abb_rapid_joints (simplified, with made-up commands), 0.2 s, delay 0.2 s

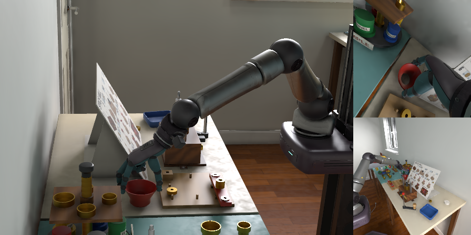R joints -48 53 -26 62 -2 37 38, 664 353 54, 0 0 -100, 100 0 0, 83, tips 15 -2 125, 23 98 126, 6 95 126, -10 43 56, -22 42 51. Torso joints 559. Base. Camera 776 1777 801, -13 -93 -35, -99 12 4
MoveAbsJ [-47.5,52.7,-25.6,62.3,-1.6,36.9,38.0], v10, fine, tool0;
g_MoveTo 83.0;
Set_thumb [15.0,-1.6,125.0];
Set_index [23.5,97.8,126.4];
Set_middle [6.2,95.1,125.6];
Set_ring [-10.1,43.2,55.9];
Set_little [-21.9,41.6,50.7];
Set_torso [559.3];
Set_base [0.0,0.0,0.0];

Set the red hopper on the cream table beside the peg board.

MoveAbsJ [-47.6,53.0,-25.7,62.6,-1.6,36.3,38.2], v10, fine, tool0;
g_MoveTo 67.5;
Set_thumb [15.7,17.0,126.0];
Set_index [22.1,85.9,128.4];
Set_middle [6.6,87.0,125.5];
Set_ring [-9.8,43.5,55.5];
Set_little [-21.5,41.4,51.0];
Set_base [-0.1,0.1,0.0];
